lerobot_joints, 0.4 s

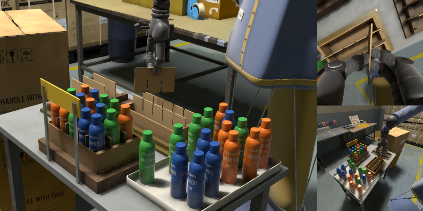R joints 125 -5 -107 103 -64 27 -70, 589 251 221, 5 -2 -100, -1 -100 2, 0, tips 0 -12 176, 15 9 178, -15 9 177. Torso joints 607. Base. Camera 917 1640 706, -22 -89 -40, -97 23 3
{"j1.pos": 125.3, "j2.pos": -4.8, "j3.pos": -107.2, "j4.pos": 103.5, "j5.pos": -64.2, "j6.pos": 27.0, "j7.pos": -70.5, "grip.pos": 0, "thumb_x.pos": 0.0, "thumb_y.pos": -11.5, "thumb_z.pos": 175.8, "index_x.pos": 15.2, "index_y.pos": 8.7, "index_z.pos": 177.6, "middle_x.pos": -15.2, "middle_y.pos": 9.1, "middle_z.pos": 177.5, "t1.pos": 607.1, "forward.pos": 0.0, "left.pos": 0.0, "turn_left.pos": 0.0}

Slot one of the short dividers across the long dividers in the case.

{"j1.pos": 127.1, "j2.pos": -12.5, "j3.pos": -106.2, "j4.pos": 98.7, "j5.pos": -62.5, "j6.pos": 28.8, "j7.pos": -84.1, "grip.pos": 0, "thumb_x.pos": 0.0, "thumb_y.pos": -0.1, "thumb_z.pos": 170.7, "index_x.pos": 15.2, "index_y.pos": 0.0, "index_z.pos": 173.6, "middle_x.pos": -15.2, "middle_y.pos": 0.9, "middle_z.pos": 173.8, "t1.pos": 607.1, "forward.pos": 0.0, "left.pos": 0.0, "turn_left.pos": 0.0}
